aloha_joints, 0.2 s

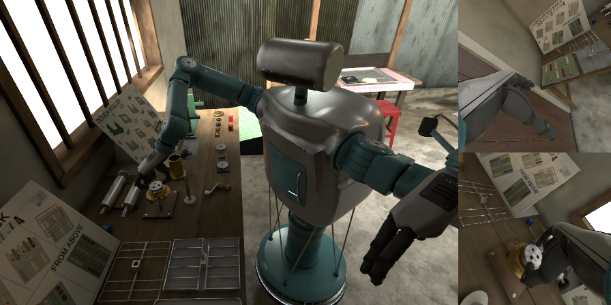R joints 136 34 -124 110 70 -61 88, 583 -159 93, 0 0 -100, 100 -10 0, 26, tips 17 19 107, 17 75 108, 6 45 63. L joints -59 83 135 119 105 -110 26, 328 441 306, 0 0 -100, -100 0 0, 96, tips 15 12 123, 21 -106 124, 4 -106 125. Torso joints 182. Base. Camera 631 523 642, -36 -74 -56, -88 47 -6
[-1.034, 1.448, 2.348, 2.078, 1.824, -1.913, 0.445, 1.00, 0.015, 0.012, 0.123, 0.021, -0.106, 0.124, 0.004, -0.106, 0.125, 2.373, 0.592, -2.167, 1.928, 1.225, -1.063, 1.540, 0.27, 0.017, 0.019, 0.107, 0.017, 0.075, 0.108, 0.006, 0.045, 0.063, 0.182, 0.000, 0.000, 0.000]

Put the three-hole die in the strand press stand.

[-1.034, 1.447, 2.347, 2.079, 1.824, -1.912, 0.445, 1.00, 0.015, 0.012, 0.123, 0.021, -0.106, 0.124, 0.004, -0.106, 0.125, 2.370, 0.590, -2.167, 1.929, 1.223, -1.063, 1.543, 0.11, 0.017, 0.024, 0.106, 0.018, 0.069, 0.107, 0.006, 0.045, 0.063, 0.182, 0.000, 0.000, 0.000]
